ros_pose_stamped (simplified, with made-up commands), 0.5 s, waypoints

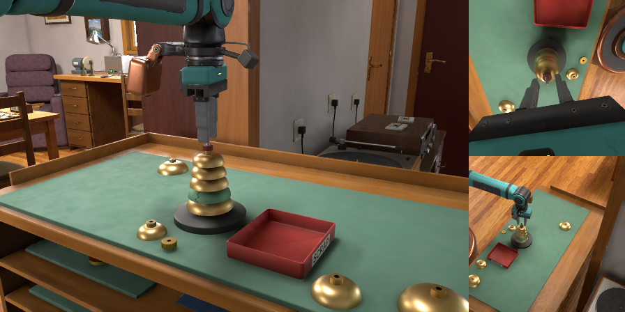R 735 35 178, 0 0 -100, -98 -22 0, 32. Camera 137 -337 341, 85 45 -28, 47 -89 -1
pose: {position: {x: 0.7350, y: 0.0346, z: 0.1780}, orientation: {x: -0.781, y: 0.624, z: 0.003, w: 0.001}}
gripper: {position: 0.0319}

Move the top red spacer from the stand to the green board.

pose: {position: {x: 0.7349, y: 0.0342, z: 0.1619}, orientation: {x: -0.781, y: 0.624, z: 0.002, w: 0.002}}
